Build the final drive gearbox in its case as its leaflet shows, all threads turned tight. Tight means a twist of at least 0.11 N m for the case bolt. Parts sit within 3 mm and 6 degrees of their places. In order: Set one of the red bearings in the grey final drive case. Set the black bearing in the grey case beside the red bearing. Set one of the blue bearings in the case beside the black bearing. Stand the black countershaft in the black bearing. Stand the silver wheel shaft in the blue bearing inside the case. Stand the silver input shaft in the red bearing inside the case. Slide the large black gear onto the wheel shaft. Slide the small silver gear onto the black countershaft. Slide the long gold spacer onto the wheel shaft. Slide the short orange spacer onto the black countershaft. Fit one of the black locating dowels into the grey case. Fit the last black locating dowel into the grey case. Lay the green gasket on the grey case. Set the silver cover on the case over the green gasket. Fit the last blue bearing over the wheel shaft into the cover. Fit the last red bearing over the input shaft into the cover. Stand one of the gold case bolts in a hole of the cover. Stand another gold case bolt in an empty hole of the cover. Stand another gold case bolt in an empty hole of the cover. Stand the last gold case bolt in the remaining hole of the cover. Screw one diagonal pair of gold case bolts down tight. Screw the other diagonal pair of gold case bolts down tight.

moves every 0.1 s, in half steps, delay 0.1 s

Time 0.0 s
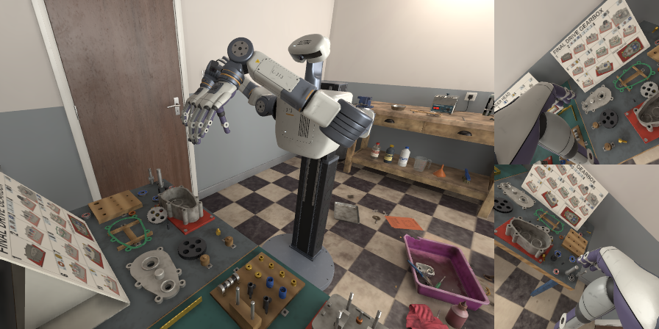C524 R449561496500600500429500430096t515488623i521606624m504606625r487607622l472604602e470512597 L474548406500600500571500570096t515512623i521394624m504394625r487393622l472396602e561537395

hold
B500497498
B500489494
B500478488
B500467482
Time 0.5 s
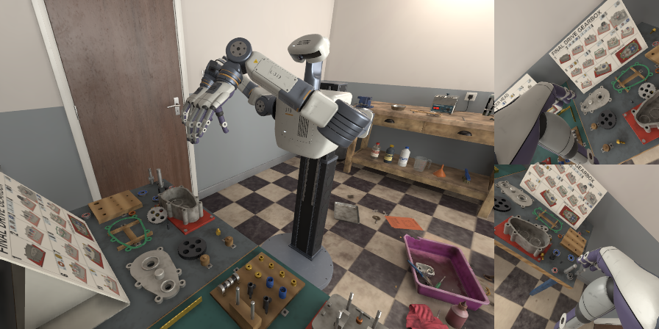C524 R446561501500600500428500431096t515488623i521606624m504606625r487607622l472604602e469512602 L471548410500600500572500569096t515512623i521394624m504394625r487393622l472396602e556537399

B501457476
B502448470
B503441466
B505436464
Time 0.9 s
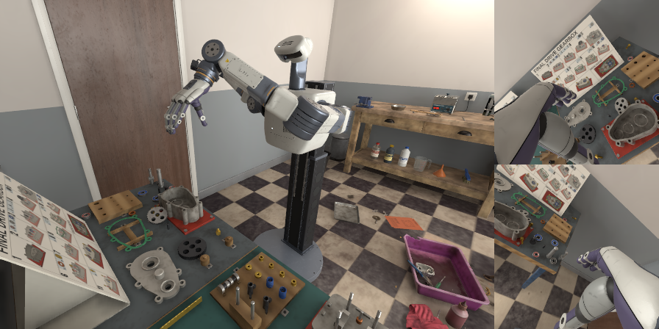C524 R430561527500600500422500437096t515488623i521606624m504606625r487607622l472604602e461512625 L446548434500600500578500563096t515512623i521394624m504394625r487393622l472396602e531537415

B507433463
B509431461
B511432461
B512436463
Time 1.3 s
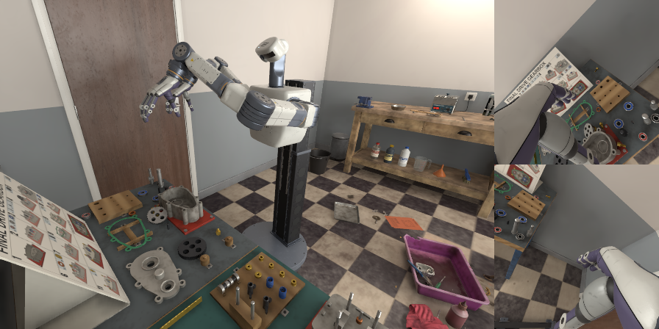C524 R411561558500600500417500445096t515488623i521606624m504606625r487607622l472604602e453512649 L419548464500600500584500555096t515512623i521394624m504394625r487393622l472396602e506537433

B513439465
B514446468
B513453472
B511463478
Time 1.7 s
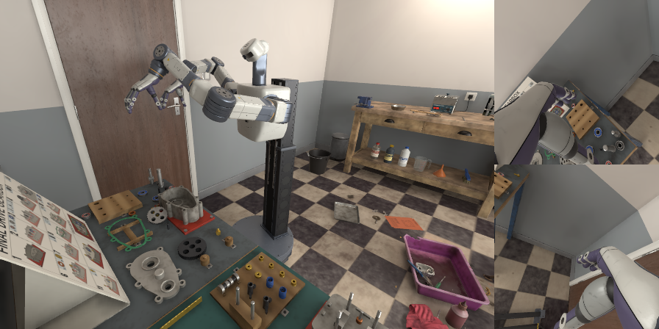C524 R394562589500600500411500454096t515488623i521606624m504606625r487607622l472604602e445512676 L392548495500600500589500546096t515512623i521394624m504394625r487393622l472396602e475537457

B509472484
B506482490
B502492495
hold
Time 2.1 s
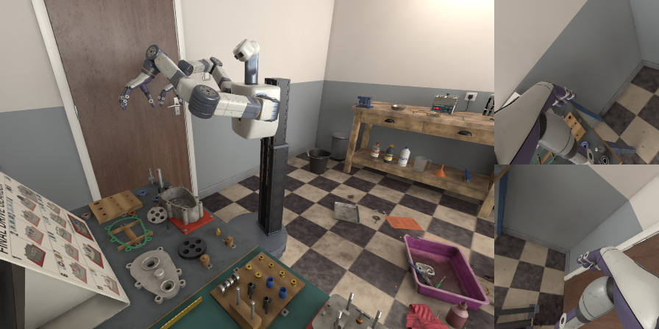C524 R387562602500600500410500457096t515488623i521606624m504606625r487607622l472604602e441512690 L381548509500600500591500542096t515512623i521394624m504394625r487393622l472396602e460537469

hold
hold
hold
hold
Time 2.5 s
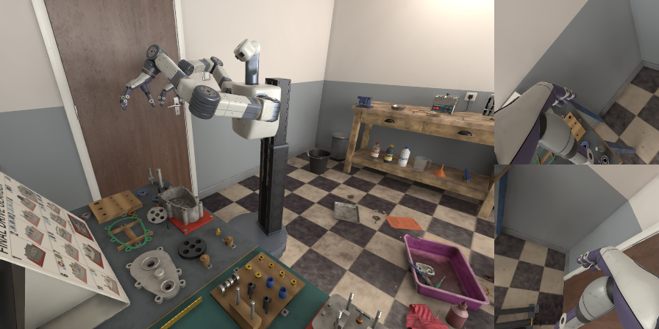C524 R388561601500600500410500457096t515488623i521606624m504606625r487607622l472604602e442512690 L382548508500600500591500542096t515512623i521394624m504394625r487393622l472396602e460537469

hold
hold
hold
hold
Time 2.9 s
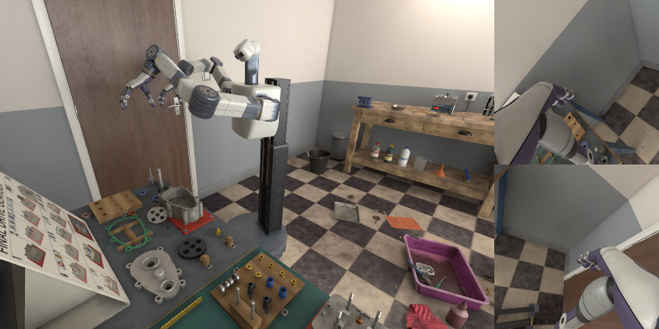C524 R388561602500600500409500457096t515488623i521606624m504606625r487607622l472604602e441512690 L382548508500600500591500542096t515512623i521394624m504394625r487393622l472396602e460537469

hold
L518506481500504500500
L539512457500506500500
L558520433500510500500
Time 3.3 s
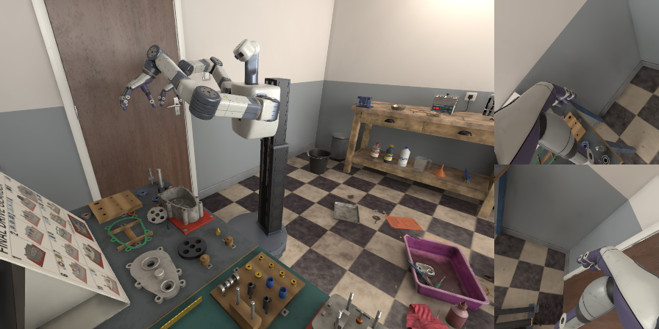C524 R387562602500600500409500457096t515488623i521606624m504606625r487607622l472604602e441512690 L384549506500600500591500541096t515512623i521394624m504394625r487393622l472396602e461538468

L568524423500512500500
L573526419500512500500
L574524420501512498500e591530431
L576526417501514498500
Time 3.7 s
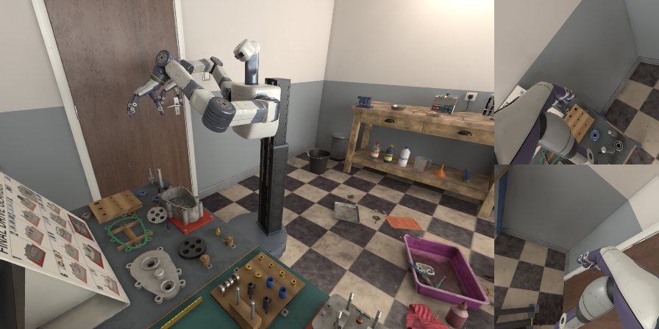C524 R388561602500600500410500457096t515488623i521606624m504606625r487607622l472604602e441512690 L398553490499600500594501534096t515512623i521394624m504394625r487393622l472396602e475545453

R502500501 L578526415500514500500
L578526415500512500500
L575524416501512498500
L575526416501514498500
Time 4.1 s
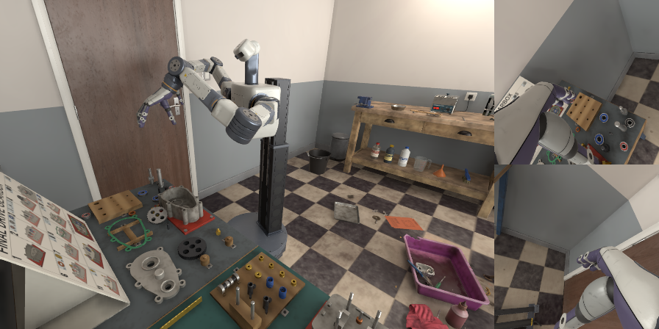C524 R388561602500600500410500457096t515488623i521606624m504606625r487607622l472604602e442512690 L416560471500600500597500523096t515512623i521394624m504394625r487393622l472396602e502553440

L574526417500514500500
L574524417500512500500
L575524416498512499500
L578526415498512499500
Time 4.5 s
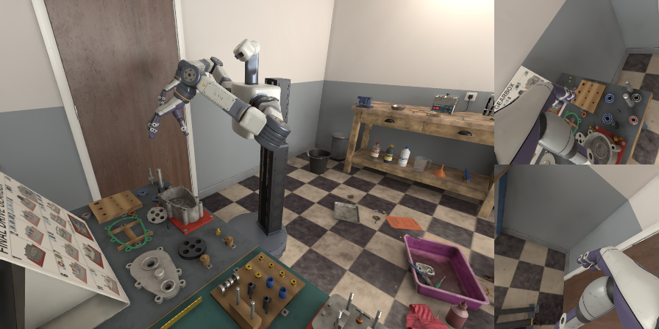C524 R388561602500600500410500457096t515488623i521606624m504606625r487607622l472604602e441512690 L430564456499600500599501515096t515512623i521394624m504394625r487393622l472396602e520556437

L576526417500512500500
L575526416501512498500
L576526414500514500500
L575526416500514500500
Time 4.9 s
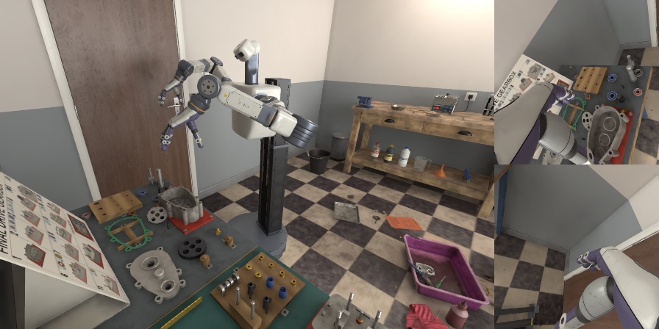C524 R388561602500600500409500457096t515488623i521606624m504606625r487607622l472604602e441512690 L447570439500600500600500506096t515512623i521394624m504394625r487393622l472396602e543555439

L575526416500512500500
L575526416500512500500
L575526416500514500500
L575526416498514499500e533492513
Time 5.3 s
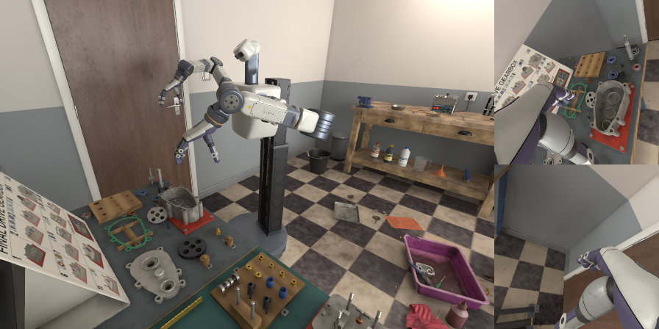C524 R388561602500600500409500457096t515488623i521606624m504606625r487607622l472604602e441512690 L463575421499600500600501496096t515512623i521394624m504394625r487393622l472396602e559550445

L573526419498512499500
L565522426500512500500
L556520439501510498500
L546516451498508499500
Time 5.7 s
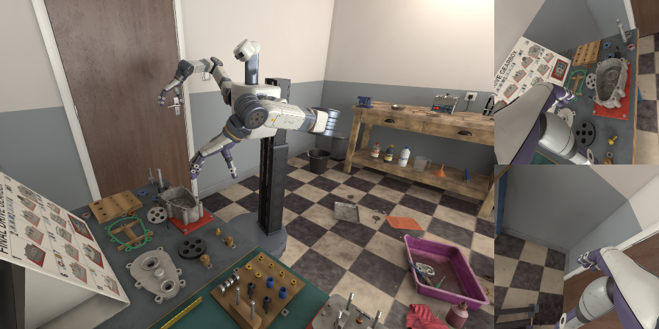C524 R388561602500600500410500457096t515488623i521606624m504606625r487607622l472604602e442512690 L479580404500600501599501487096t515512623i521394624m504394625r487393622l472396602e564549447

L532512464498506499500
L517506478
hold
hold
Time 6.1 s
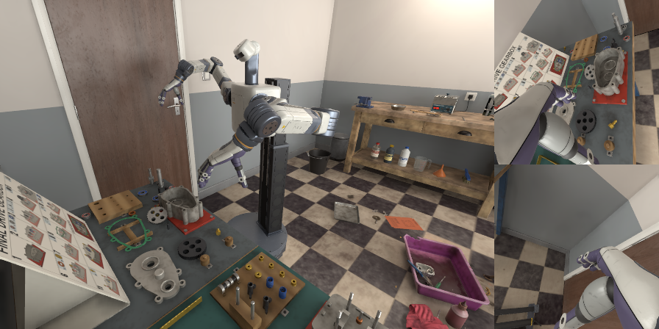C524 R388561602500600500409500457096t515488623i521606624m504606625r487607622l472604602e442512690 L483582399500600500599500484096t515512623i521394624m504394625r487393622l472396602e564549447

hold
hold
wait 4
R501504503499502497500
R504510505496504492500
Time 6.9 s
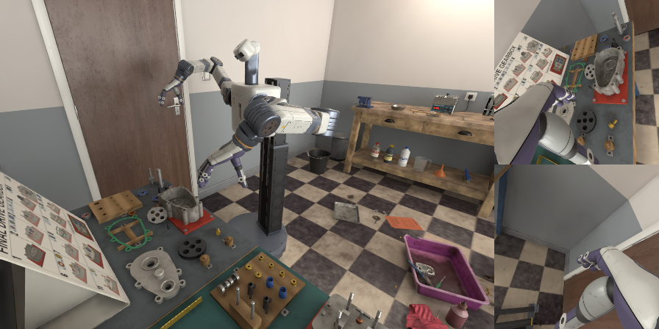C524 R388561602500600500409500457096t515488623i521606624m504606625r487607622l472604602e442512690 L483582399500600500599500484096t515512623i521394624m504394625r487393622l472396602e564549447

R506518509493508485500
R511524512490512479500
R514532515489514473500
R521538515485516468500
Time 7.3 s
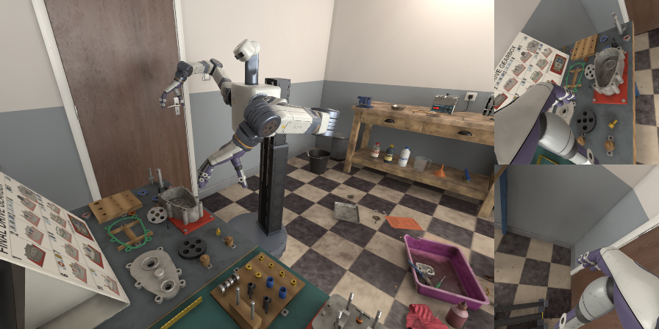C524 R389565604510599496408507462096t515488623i521606624m504606625r487607622l472604602e441516692 L483582399500600500599500484096t515512623i521394624m504394625r487393622l472396602e564549447

R527544514486518461500
R534546511483520454500 L500498500
R539548507480520448500
R544544496476520443500
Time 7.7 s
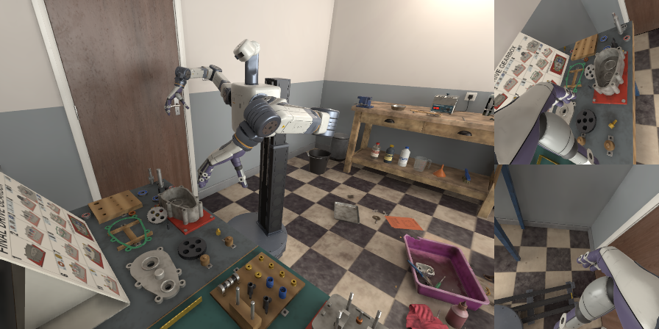C524 R396573606535592482408529472096t515488623i521606624m504606625r487607622l472604602e439526696 L483582399500600500599500484096t515512623i521394624m504394625r487393622l472396602e564549447

R541526475463526438500e491578513
R525492446446538434500e490586510
R500456425432548429500e490582508
R479430418424552419500
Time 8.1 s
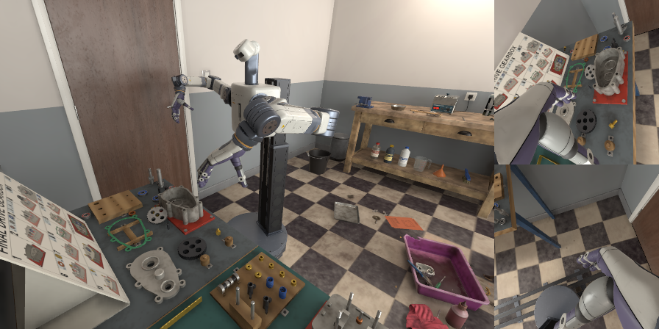C524 R405577600563561452424561477096t515488623i521606624m504606625r487607622l472604602e438543699 L483582399500600500599500484096t515512623i521394624m504394625r487393622l472396602e563549447

R461414422426548410500e475584490
R444406430426542399500e464596475
R429404437429534391500e456594462
R417414441434526380500e452586453
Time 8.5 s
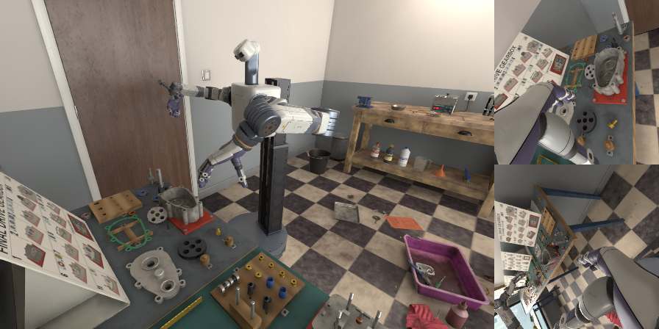C524 R396554580549472417470583454096t515488623i521606624m504606625r487607622l472604602e430566694 L483582399500600500599500484096t515512623i521394624m504394625r487393622l472396602e563549447

R408426439440514372500e444580437
R401442432447500365500e435572422
R401464418454488362500e432556412
R410486397462478360500e430540404
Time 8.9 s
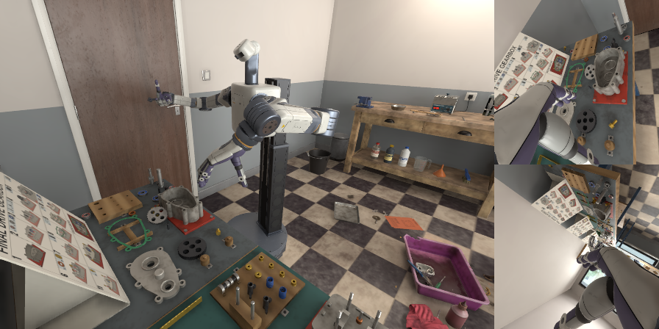C524 R377538569497424435529562427096t515488623i521606624m504606625r487607622l472604602e420578683 L483582399500600500599500484096t515512623i521394624m504394625r487393622l472396602e563549447

R426504371473468358500e428526393
R451520348483460362500e431512385
R483534331494456367500e434494380
R515544316504452370500e441478377
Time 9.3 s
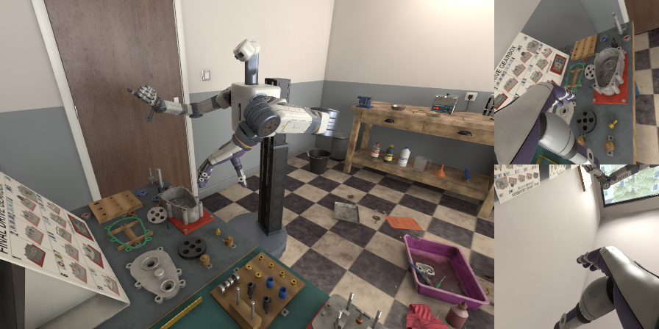C524 R360539543440448440574490434096t515488623i521606624m504606625r487607622l472604602e406584661 L483582399500600500599500484096t515512623i521394624m504394625r487393622l472396602e563549447

R545552310515452375500e448462375
R573556315524456383500e458452374
R589556328534466397500e467440375
R582544355544482426500e479440382
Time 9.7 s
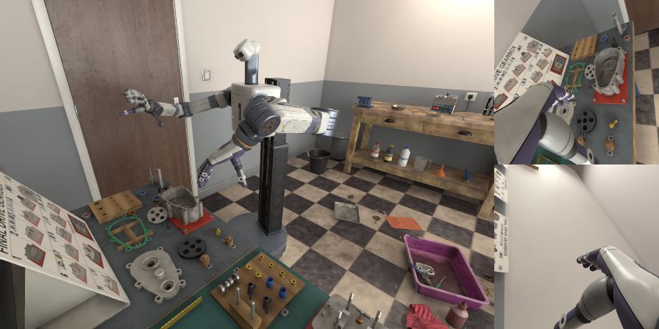C524 R368551504445512417557433452096t515488623i521606624m504606625r487607622l472604602e395577634 L483582399500600500599500484096t515512623i521394624m504394625r487393622l472396602e563549447

R564530386548494455500e491446392 L500500500
R552530410549498471500e500450401
R541544429552500473500e507450408
R538556444556500471500
